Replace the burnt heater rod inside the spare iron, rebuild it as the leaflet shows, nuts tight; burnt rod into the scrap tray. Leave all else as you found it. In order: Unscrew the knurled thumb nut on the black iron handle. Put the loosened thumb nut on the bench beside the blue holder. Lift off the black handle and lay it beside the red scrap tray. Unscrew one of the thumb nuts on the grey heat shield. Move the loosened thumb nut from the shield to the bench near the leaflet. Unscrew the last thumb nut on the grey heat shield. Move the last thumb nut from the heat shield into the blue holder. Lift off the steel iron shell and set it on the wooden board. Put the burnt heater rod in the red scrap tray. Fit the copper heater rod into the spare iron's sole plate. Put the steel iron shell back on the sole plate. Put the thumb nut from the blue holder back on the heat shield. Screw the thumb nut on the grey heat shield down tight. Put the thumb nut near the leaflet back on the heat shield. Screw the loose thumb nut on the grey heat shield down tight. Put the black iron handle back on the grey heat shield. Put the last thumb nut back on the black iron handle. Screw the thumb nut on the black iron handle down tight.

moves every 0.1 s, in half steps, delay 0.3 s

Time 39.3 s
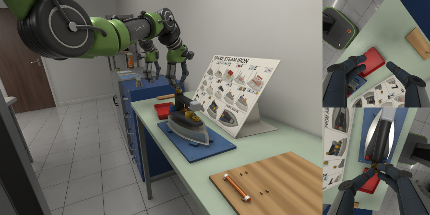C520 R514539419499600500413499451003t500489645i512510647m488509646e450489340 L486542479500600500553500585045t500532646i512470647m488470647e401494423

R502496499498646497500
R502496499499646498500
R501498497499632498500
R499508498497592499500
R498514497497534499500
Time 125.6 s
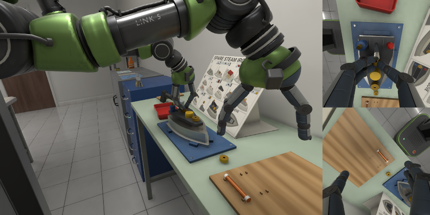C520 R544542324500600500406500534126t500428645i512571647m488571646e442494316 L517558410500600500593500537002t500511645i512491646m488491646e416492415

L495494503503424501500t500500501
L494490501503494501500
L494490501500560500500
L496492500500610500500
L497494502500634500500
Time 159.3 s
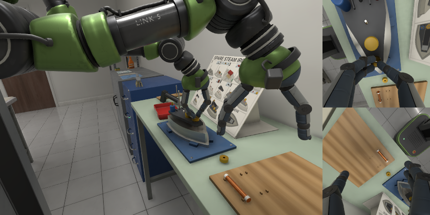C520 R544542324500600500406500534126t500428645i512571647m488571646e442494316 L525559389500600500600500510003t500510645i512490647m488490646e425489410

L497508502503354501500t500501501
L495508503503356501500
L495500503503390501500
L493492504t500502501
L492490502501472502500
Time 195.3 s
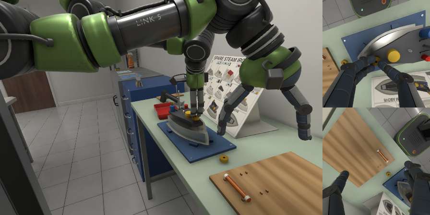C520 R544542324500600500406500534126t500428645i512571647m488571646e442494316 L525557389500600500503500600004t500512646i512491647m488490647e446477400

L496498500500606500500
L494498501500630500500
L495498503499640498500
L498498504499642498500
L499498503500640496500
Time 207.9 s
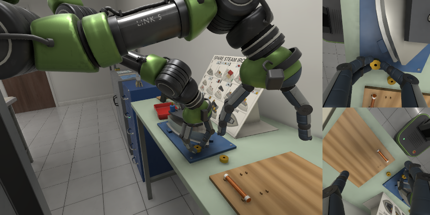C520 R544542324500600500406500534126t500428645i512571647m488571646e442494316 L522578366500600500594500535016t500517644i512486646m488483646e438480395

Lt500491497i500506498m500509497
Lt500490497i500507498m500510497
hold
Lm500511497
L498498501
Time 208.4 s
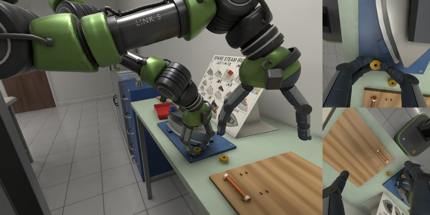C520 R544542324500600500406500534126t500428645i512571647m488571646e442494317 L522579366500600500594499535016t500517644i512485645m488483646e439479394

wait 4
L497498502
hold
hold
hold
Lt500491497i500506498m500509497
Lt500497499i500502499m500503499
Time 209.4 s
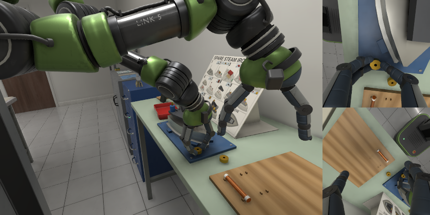C520 R544542324500600500406500534126t500428645i512571647m488571646e442494317 L522578366500600500594500535017t500518645i512485646m488482646e439480394

Lt500501500i500499500m500499500
Lt500502500i500498500m500498500
Lt500503500i500497500m500497500
Lt500504500i500496500m500496500
Lt500508500i500491500m500493500
hold
Li500494501
Li500497501
hold
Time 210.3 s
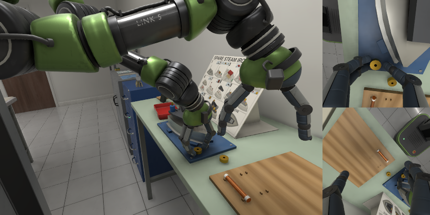C520 R544542324500600500406500534126t500428645i512571647m488571646e442494316 L522579366500600500594500535030t500525645i512478646m488476647e439480395

Li500499500
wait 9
L497494502
L494486501
L494474501
L497460502
L498434501500496500500
L498406501500490500500
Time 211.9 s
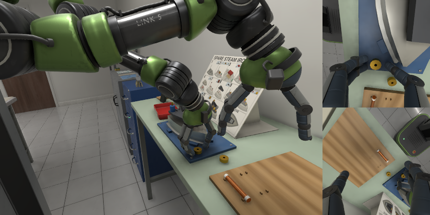C520 R544542324500600500406500534126t500428645i512571647m488571646e442494316 L522577366500600500593500535037t500528645i512474647m488474647e437481395

L496384505500478500500
R496498505 L491376512500470500500
R487506533503492501500 L477392539498462501500
R475514568508482502500 L463418568499458503500
R467524601511474503500 L448452598501456502500
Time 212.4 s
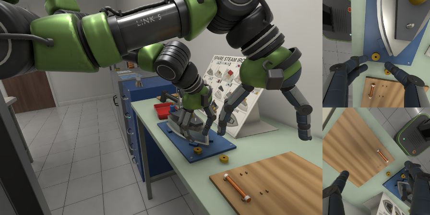C520 R544542324500600500406500534126t500428645i512571647m488571646e442494316 L522564366501600500592499540037t500528645i512474647m488474647e432484398

R461526618514470504500 L440478614501458502500
R460528626514470504500 L436492624501460502500
R459528627515470503500 L435498626501460502500
R457530625515468503500 L437500625500460500500
R457530625516468500500 L436500624502460499500
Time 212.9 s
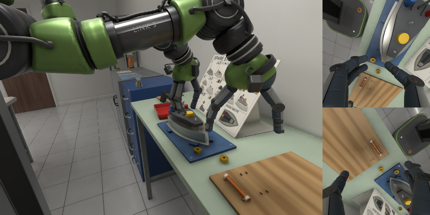C520 R540546338498600505402497522126t500428645i512571647m488571646e440494317 L515548379500600500577500564037t500528645i512474647m488474647e422489405

R457530625516468500500 L436500624503460501500
R459530627516470500500 L439498624503462501500
R460530626518470499500 L443500629501462502500
R460530626518470499500 L452500631500462500500
R461530623518470499500 L460500633500460500500
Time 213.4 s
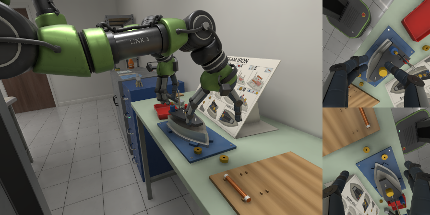C520 R531552364495599514400495499126t500428645i512571647m488571646e439494318 L502548405501600500555500583037t500528645i512474647m488474647e408493414

R461528618518470499500 L465498634503460501500
R466524604515474498500 L470498634503460501500
R473518583512478497500 L471500633503462501500
R479514563511484498500 L475500624503464501500
R484510547508488498500 L478502608503468501500
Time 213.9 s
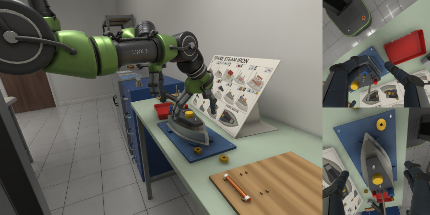C520 R523559390491597523403496477126t500428645i512571647m488571646e442494322 L492548433500600499530501595037t500528645i512474647m488474647e400494418

R489506529 L482510580502474499500
L487518552502480499500
L493518527500486500500
hold
hold
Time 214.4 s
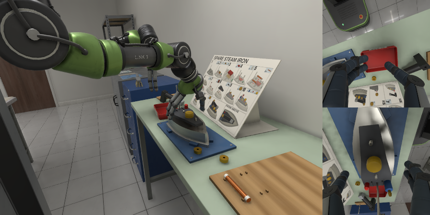C520 R519562404489595528406500465126t500428645i512571647m488571646e444493326 L487548457500600500506500600037t500528645i512474647m488474647e402494420

hold
hold
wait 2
R498498497 L498498497
hold
hold
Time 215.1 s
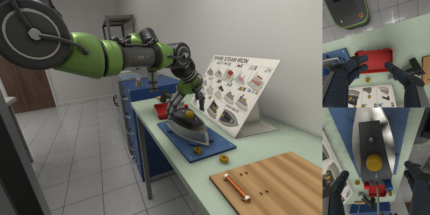C520 R519562405489595528406500465126t500428645i512571647m488571646e445493326 L487551461500600500500500600037t500528645i512474647m488474647e403494421

R499500498 L499498498
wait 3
R499520498 Lt500494501i500508500m500508500
R502542499 Lt500489501i500512500m500512500
R502556499 Lt500489500
R502554499 Lt500496499i500503499m500503499
R499540498 Lt500497500i500503500m500503500
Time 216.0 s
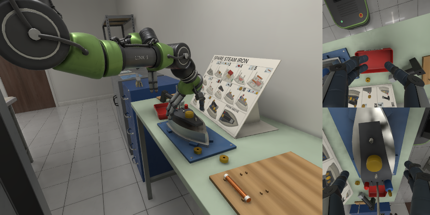C520 R519563404489595528406500465126t500428645i512571647m488571646e445493326 L487551460500600500500500600035t500527645i512475647m488475647e403494421

R498526497 Lt500496499i500503499m500503499
R499512498 Lt500491497i500507498m500507498
Lt500498500i500501500m500501500
Lt500502501i500499501m500499501
hold
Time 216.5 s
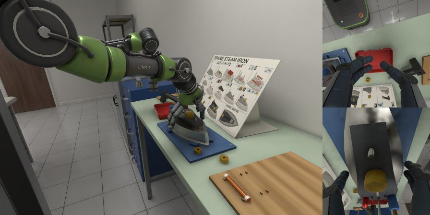C520 R519573404489595528406500465126t500428645i512571647m488571646e447492328 L487551460500600500500500600014t500516645i512485646m488485646e403494421

hold
Rt500509500i500492500m500491500
Rt500513500i500488500m500488500
Rt500512500i500489500m500488500
Rt500512500i500489500m500488500
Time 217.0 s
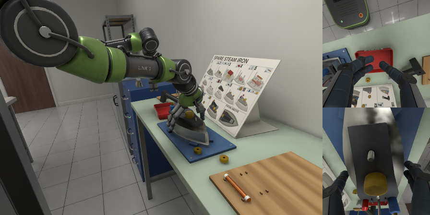C520 R519573404489595528406500465126t500428645i512571647m488571646e447492328 L487551460500600500500500600012t500515645i512486647m488486647e403494421

Rt500505501i500498500m500497501
Rt500516502i500490502m500488502
Rt500528501i500482502m500480502
Rt500531500i500478501m500475501
Rt500532499i500476501m500474501
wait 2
R496494498m500473500
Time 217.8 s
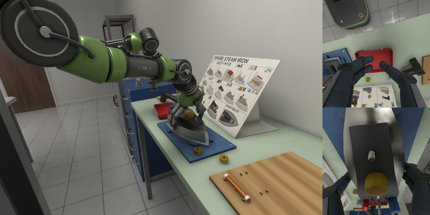C520 R519573404489595528406500465101t500442645i512559647m488560647e447492328 L487551460500600500500500600012t500515645i512486647m488486647e403494421

R497490499
R499486498
R500484500
R499486498
hold
R498492497
hold
R496492498
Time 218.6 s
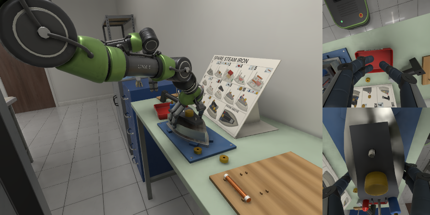C520 R519572404489595528406500465100t500442645i512559647m488560647e447492328 L487551460500600500500500600012t500515645i512486647m488486647e403494421

hold
R496492500
hold
R498492501
hold
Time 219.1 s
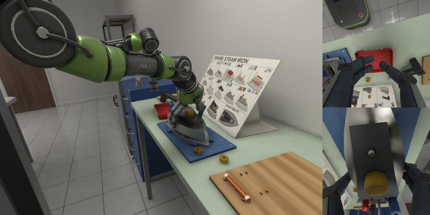C520 R519571404489595528406500465100t500442645i512559647m488560647e446493327 L487551460500600500500500600012t500515645i512486647m488486647e403494421

R500492500
R499492498
R499490498
R498488497
R498476497
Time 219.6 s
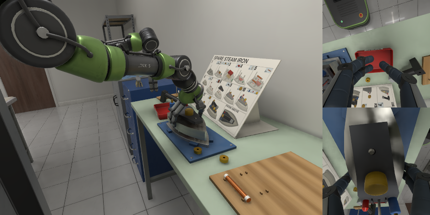C520 R519571404489595528406500465100t500442645i512559647m488560646e446493327 L487551460500600500500500600012t500515645i512486647m488486647e403494421

R498464497
R499444498
R497430499
R497414499
R497400499
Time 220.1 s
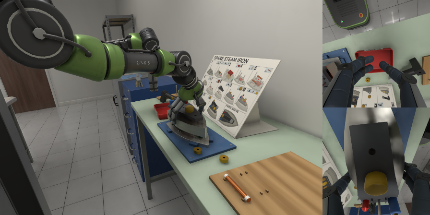C520 R519567404489595528406500465100t500442645i512559647m488560646e446493327 L487551460500600500500500600012t500515645i512486647m488486647e403494421

R499394498501500502500
R499392498
R502392492501502502500
R510394485500504500500
R530420457500512500500
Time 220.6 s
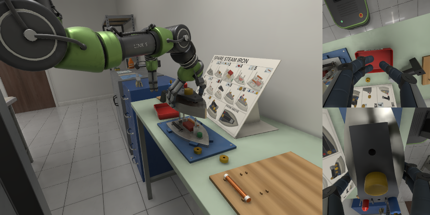C520 R519548404489595529406500465100t500442645i512559647m488560646e444493325 L487551460500600499500501600012t500515645i512486647m488486647e403494421

R552450427497520499500
R569480404497526499500
R575494395497528499500
R578500392497528499500
R578502392497528499500
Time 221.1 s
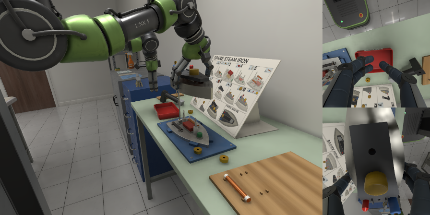C520 R525532397492595529404500473100t500442645i512559647m488560646e444493324 L487551460500600499500501600012t500515645i512486647m488486647e403494421

R579502393497530499500
R579502393499530498500
R579500393499530498500
R579500393499530498500
R576502393500530500500
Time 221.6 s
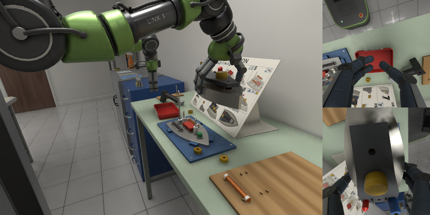C520 R542533375497596529400499493100t500442645i512559647m488560646e447493322 L487551460500600500500500600012t500515645i512486647m488486647e403494421

R578502392500530500500
R578500392502530499500
R579502393501530497500
R575508395501530497500
R570522403500526500500
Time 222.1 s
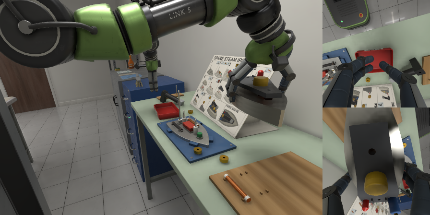C520 R559534353503595530401499514100t500442645i512559647m488560646e454492320 L487551460500600500500500600012t500515645i512486647m488486647e403494421

R549554429500520500500
R528588460
R507616484
R498626497
R496626500
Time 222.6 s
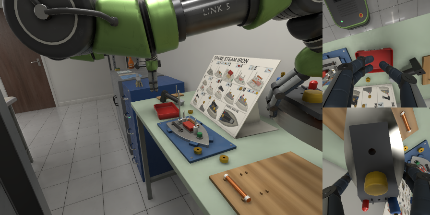C520 R574540334509595530405499532100t500442645i512559647m488560646e465489317 L487551460500600500500500600012t500515645i512486647m488486647e403494421

R497620502
R495604503
R497584502
R494556501
R496532500
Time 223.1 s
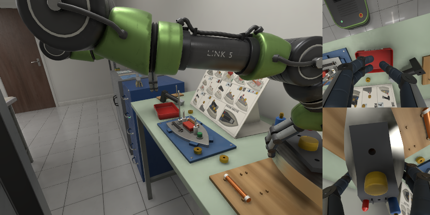C520 R574566332509595529406499533100t500442645i512559647m488560646e469487317 L487551460500600500500500600012t500515645i512486647m488486647e403494421

hold
hold
hold
hold
hold
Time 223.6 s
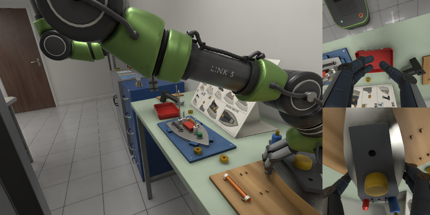C520 R574576333510595529406500533101t500442645i512559647m488560646e474485317 L487551460500600500500500600012t500515645i512486647m488486647e403494421

R497500502t500516501i500488501m500486501 L507510465
Rt500499500i500499500m500499500 L518520432
Rt500498500i500501500m500501500 L526528399
Rt500498500i500503500m500503500 L531532384
Rt500498500i500504500m500504500 L533534378
Rt500492500i500508500m500507500 L534534376
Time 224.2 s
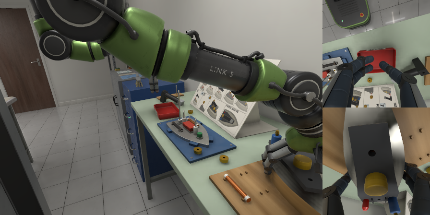C520 R574576333510595529406500533102t500441645i512559647m488560646e475484318 L488552456500600500499500600012t500515645i512486647m488486647e403494420

Rt500487500i500509500m500508500 L534534376
Rt500491500 L532532377
L532532381497498499500
L529530388
Rt500501501 L525526404
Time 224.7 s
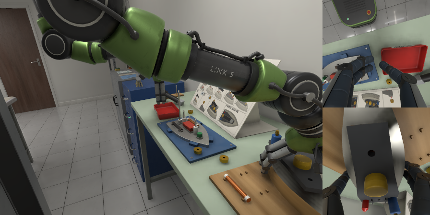C520 R574577333510595529406500533120t500431645i512568647m488568646e475484318 L495559431500600500499500600012t500515645i512486647m488486647e409493418

L519520422
L515514442
L510510457
L504506475
R498496501
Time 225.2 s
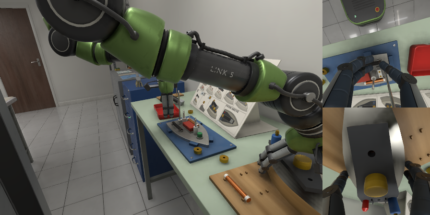C520 R574577333510595529406500533126t500427646i512571647m488571646e475484318 L502566409500600500499500600012t500515645i512486647m488486647e420491412

R498484501
R498470501
R498450501
R496438500
R496448500
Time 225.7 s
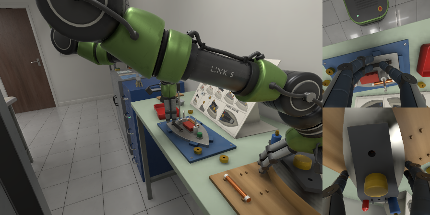C520 R574576333510595529406499533126t500428646i512571647m488571646e474485318 L503567403500600499498501600012t500515645i512486647m488486647e423490410

hold
hold
hold
hold
hold
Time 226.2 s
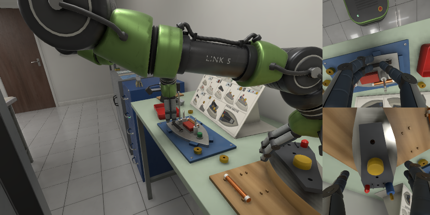C520 R574567333510595529406500533126t500428646i512571647m488571646e469487317 L503567403500600499499501600012t500515645i512486647m488486647e423490410

hold
hold
R497498502 L498500504
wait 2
L498498501
hold
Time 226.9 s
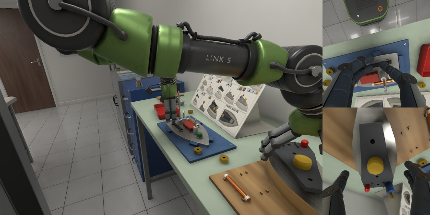C520 R574567333510595529406500533126t500428646i512571647m488571646e470487317 L503567404500600499499501600012t500515645i512486647m488486647e423490410

R498496501
L498502501
L498518501
L498534501
L498542501
L501538502
L501528502
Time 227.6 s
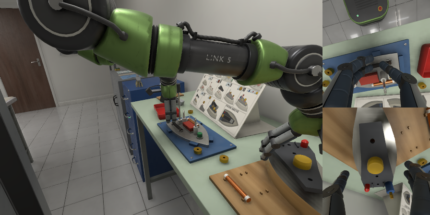C520 R574567333510595529406500533126t500428646i512571647m488571646e470487317 L503569404500600499499501600012t500515645i512486647m488486647e423489410

L501518502
L504510502
L508504505
L510500506
L511498507
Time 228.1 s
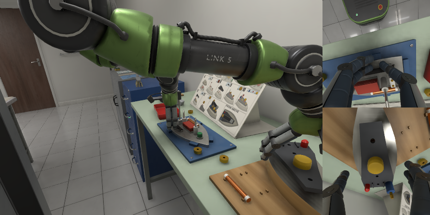C520 R574567333510595529406500533126t500428646i512571647m488571646e470487317 L504576404500600499499501600012t500515645i512486647m488486647e426488409

L508496505
L506494503
L508492502
L509490504
L511490503t500502501
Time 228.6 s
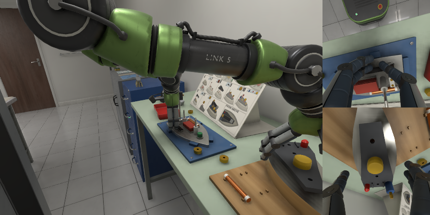C520 R574567333510595529406500533126t500428646i512571647m488571646e470487317 L505576405500600499498501600011t500514645i512486647m488485647e428487409

L512490505
L514494504t500503501
L514494504t500504501
L514498504
L516496504m500501499
